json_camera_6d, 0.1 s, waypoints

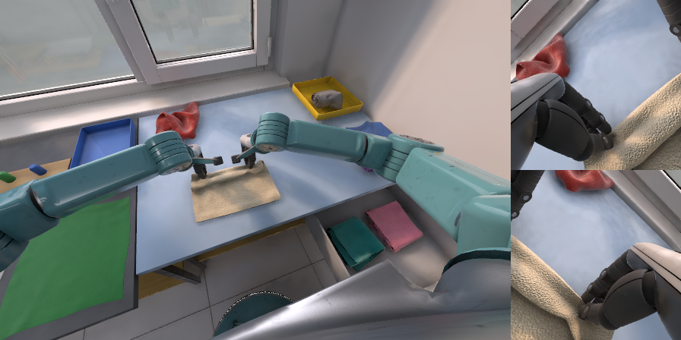R -20 -25 597, -3 64 77, -35 -72 59, 0, tips 15 35 125, 21 50 125, 4 50 126. L -165 7 575, 7 62 78, 26 75 -61, 0, tips 15 -35 124, 21 -49 125, 4 -50 125. Base. Head -20 54. Camera 1204, 0 -58 -81
{"right": {"position": [-0.020, -0.025, 0.597], "rotation": [-0.936, 0.251, -0.247, -0.351, -0.723, 0.595], "gripper": 0.000, "thumb": [0.015, 0.035, 0.125], "index": [0.021, 0.050, 0.125], "middle": [0.004, 0.050, 0.126]}, "left": {"position": [-0.165, 0.007, 0.575], "rotation": [0.964, -0.242, 0.108, 0.256, 0.747, -0.614], "gripper": 0.000, "thumb": [0.015, -0.035, 0.124], "index": [0.021, -0.049, 0.125], "middle": [0.004, -0.050, 0.125]}, "base": [0.000, 0.000, 0.000], "head": [-0.351, 0.951]}

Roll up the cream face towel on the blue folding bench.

{"right": {"position": [-0.034, -0.061, 0.623], "rotation": [-0.929, 0.264, -0.259, -0.368, -0.730, 0.576], "gripper": 0.000, "thumb": [0.016, 0.051, 0.120], "index": [0.020, 0.041, 0.122], "middle": [0.005, 0.045, 0.123]}, "left": {"position": [-0.179, -0.025, 0.598], "rotation": [0.961, -0.248, 0.119, 0.269, 0.754, -0.599], "gripper": 0.000, "thumb": [0.016, -0.049, 0.120], "index": [0.020, -0.041, 0.121], "middle": [0.004, -0.046, 0.123]}, "base": [0.000, 0.000, 0.000], "head": [-0.341, 0.945]}
